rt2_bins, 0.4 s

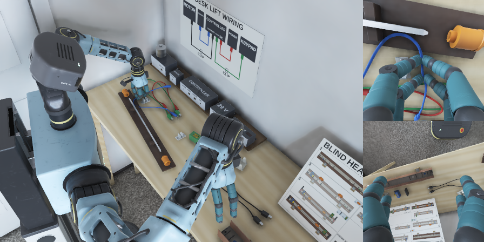R 355 -316 397, 0 0 -100, -1 100 0, 112, tips 19 -66 131, 19 66 131, -19 66 131, -19 -66 131. L 380 513 15, 0 1 -100, -24 97 0, 0, tips 18 2 131, 19 -8 131, -19 -5 131, -19 8 132. Base. Camera 110 -727 1142, 25 65 -72, 93 -36 0

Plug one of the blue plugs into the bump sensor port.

0 128 129 128 128 128 128 0 128 128 128 128 128 128 128 128 128 128 128 128 144 132 169 128 128 119 255 128 128 128 128 128 128 128 128 128 128 128 128 128 128 128
